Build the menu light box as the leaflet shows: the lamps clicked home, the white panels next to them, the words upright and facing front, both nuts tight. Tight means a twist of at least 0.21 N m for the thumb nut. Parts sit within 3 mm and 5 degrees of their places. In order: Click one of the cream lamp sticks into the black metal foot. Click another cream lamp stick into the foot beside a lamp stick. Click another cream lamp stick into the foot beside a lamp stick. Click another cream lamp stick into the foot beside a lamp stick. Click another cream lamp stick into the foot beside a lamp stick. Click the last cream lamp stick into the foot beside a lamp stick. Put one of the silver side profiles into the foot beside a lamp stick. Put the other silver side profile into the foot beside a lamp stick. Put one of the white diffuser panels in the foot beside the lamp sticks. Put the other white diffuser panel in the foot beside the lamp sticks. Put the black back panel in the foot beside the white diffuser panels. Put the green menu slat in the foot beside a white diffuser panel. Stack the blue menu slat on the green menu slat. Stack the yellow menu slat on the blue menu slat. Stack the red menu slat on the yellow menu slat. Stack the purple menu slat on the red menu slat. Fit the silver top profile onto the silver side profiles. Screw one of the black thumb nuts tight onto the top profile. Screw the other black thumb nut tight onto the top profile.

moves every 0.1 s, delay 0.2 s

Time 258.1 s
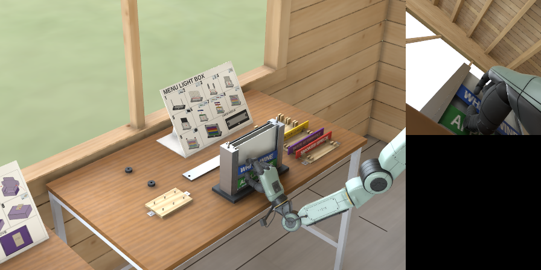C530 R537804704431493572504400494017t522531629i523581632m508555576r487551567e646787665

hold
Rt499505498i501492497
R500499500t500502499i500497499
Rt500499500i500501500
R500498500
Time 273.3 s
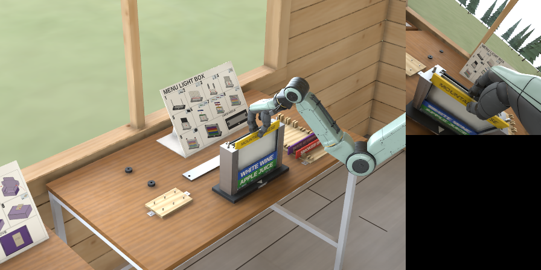C530 R548771715492599506431490572001t519545648i531565650m508565650r486551568e637778678

R501506499513501513500
R501506499514501513500i500501500m500501500
R501505499515500513500t500500499i500501500m500501500
R501504499515500513500t500499499i500503500m500503500
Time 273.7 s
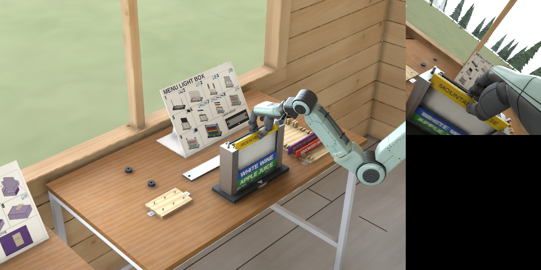C530 R548773715473593525436463567007t519541649i531567650m508567650r486551568e649788672

R501504499514501513500t500499499i500504500m500504500
R502504498514501514500
R502505498515500514500t501502499
R503505498515500513500
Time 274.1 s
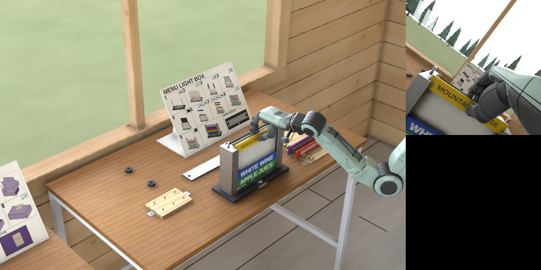C530 R548773715459581542445441559014t519537649i531570650m508570650r486551568e663795667

R503505498514501513500t501503499
R501506498514500513500t500504500
R501506498513500513500
R501507499512500512500t500502500i499499500m500498499r500497512
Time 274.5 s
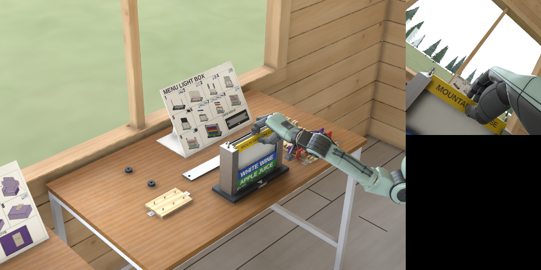C530 R549774714443558559461418542015t519538648i531571650m508571650r486551568e676799665

R500507499512500510500t501505498i499497499m500496498r500497510
R500507500511500510500t501506498r500499504
R500507500511500510500t501506499i500497499m499496499r500500497
R499508501511500510500t501507499
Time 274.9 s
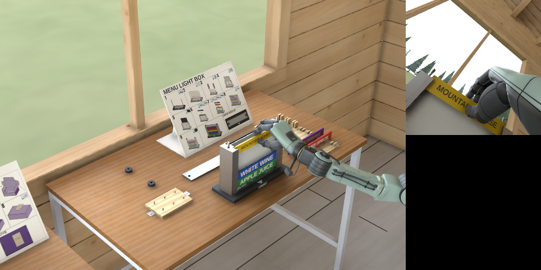C530 R550775713437540566473408529015t519537648i531571650m509571650r487548577e681801664

R498509501510501509500r500501497
R498512502508501508500
R497512503506500506500i499496499m500495498r500501498
Rt501505499i499497499m500496498r500501498
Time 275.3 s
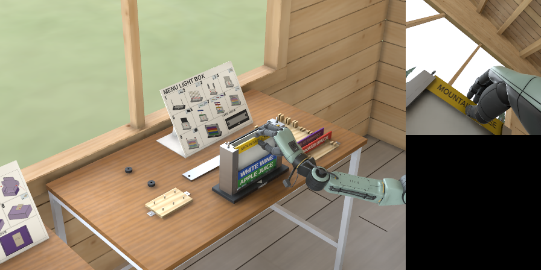C530 R551777712433521571486402515014t519538648i531571650m508571650r487549573e682801664

R496503504t501502500m500497499
Rt500501500i500499500m500499500r500500501
Rt501500500
R497506505t500499500i500500501r500499503
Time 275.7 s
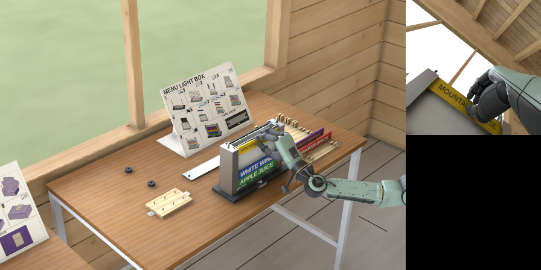C530 R551779711432516571489401512011t519540648i530570649m508569650r486550571e682801665

R497514505r500499503
R497521505m501500500r500499503
R497526505r500500503
R497528505t500499500r500500502
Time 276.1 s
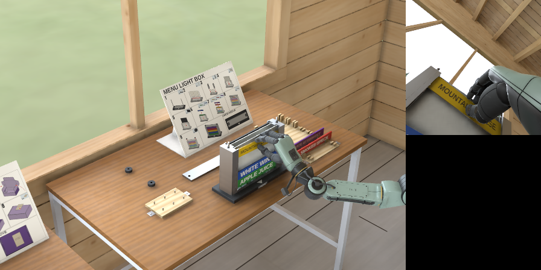C530 R551785711432515571490401511011t520539648i531570650m508569650r487549575e682801665

R496528505r500500502
R496523505i500500499m499500500
R496517505
R497511505
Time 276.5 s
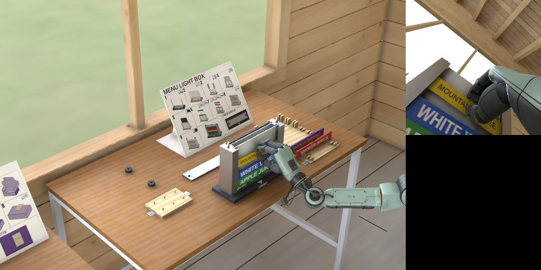C530 R551795711432515571490401511012t520539648i531570650m509569649r487549577e680800665

Rt500501501i500498500m500498500
Rt501504500i500497500m500497499r500500497
hold
R496502505r500500497
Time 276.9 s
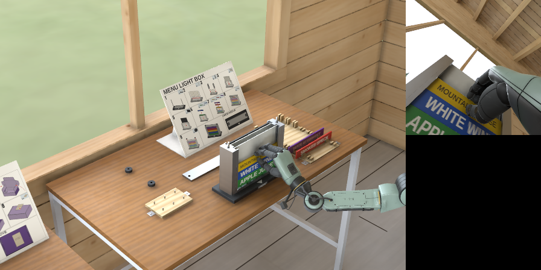C530 R551797711432515571490401511011t519540648i531570650m508570650r487549577e680800665

R497502504t501502499i499498499
R498502503t500499500i499502500m500501500r500500501
R501500500t500495501i500506500m500506500r500500504
R504496497t500494501i500507500m500508500r500500505
R509491494499500499500i500506500
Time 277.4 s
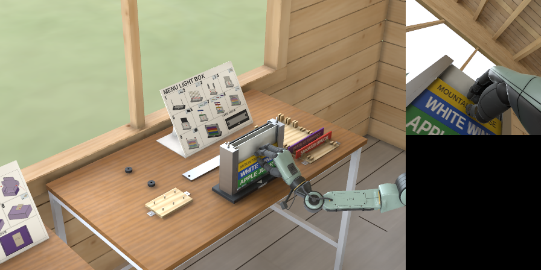C530 R551797711432516571489401511012t519540648i530571650m508571650r487549575e680800665

R514488494497500497500i500503500
R520487498494500495500
R526486506492501493500
R530486511491501492500
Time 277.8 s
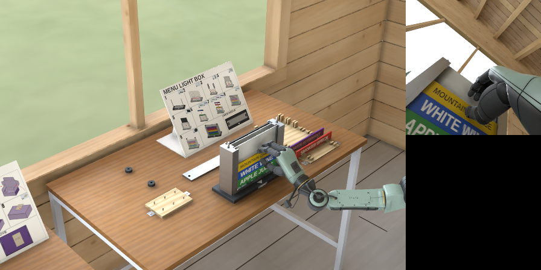C530 R556793709433520571486402515025t519535649i531578650m508578650r487549579e689802664

R529489514491500491500
R528493516491500492500
R527495517491500492500
R525497518492500492500
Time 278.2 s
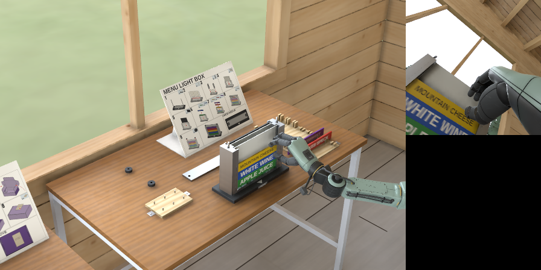C530 R568789714437539567474408528025t519535649i531578650m508578650r487549579e703803663

R524500519492501492500
R523501520492501492500
R522502521492500492500
R521503522492500493500
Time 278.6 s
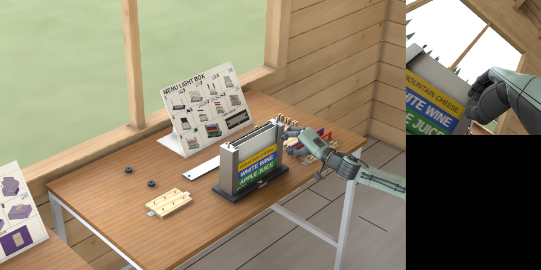C530 R580789722442555561463416540025t519535649i531578650m508578650r487549579e710802661

R521505522492500492500
R521506523492500492500
R520507525491500492500
R520508527491500491500
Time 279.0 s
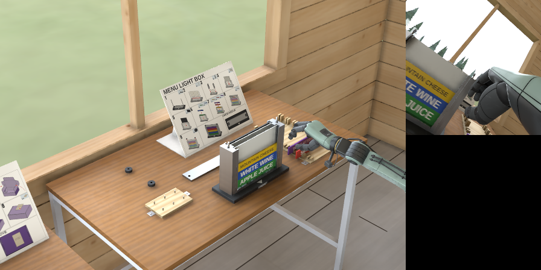C530 R591791733450569552452428550025t519535649i531578650m508578650r487549579e711802659

R520508529491500491500
R522512535489500489500
R524514540488500488500
R523515543487500487500
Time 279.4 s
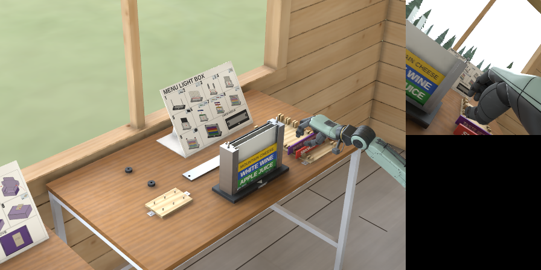C530 R600796746461583540443444560025t519535649i531578650m508578650r487549579e705802660

R521517545486500486500
R518517546486501486500
R516517543487501487500
R511515534490501489500
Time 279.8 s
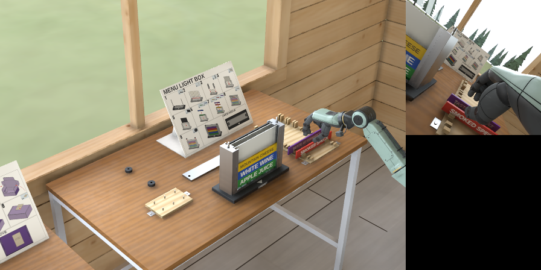C530 R609803763476594524434466568025t519535649i531578650m508578650r487549579e691801676

R506513523492501491500
R503512512495501495500
R501510503498500498500
R500506500500500499500
